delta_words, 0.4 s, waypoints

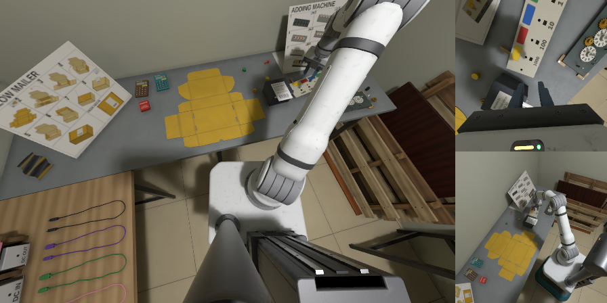R 394 562 612, 0 100 -1, 79 -1 -61, 29. Base. Camera 696, 0 93 36, 100 0 0

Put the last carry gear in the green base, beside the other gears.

R left 147 down 1 away 21 cw 7 B500500500
